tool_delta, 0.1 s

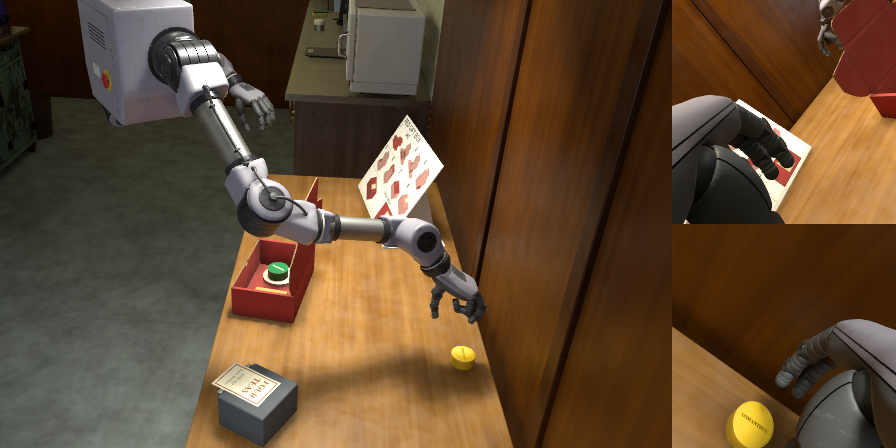R 304 858 1154, -2 100 -1, 100 2 -1, 64, tips 15 7 124, 24 86 125, 5 87 126, -11 41 66, -27 38 59. L -212 713 1876, 27 94 -20, -76 34 56, 52, tips 15 -13 124, 24 -81 125, 5 -80 126, -14 -81 121, -35 -81 109. Base. Camera 1763, 2 49 87, 100 -5 0

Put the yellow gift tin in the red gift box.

R494503506499501503501t500500500i500500500m500500500r500500500l500500500 L500500500t500500500i500500500r500500500l500500500 B500500500
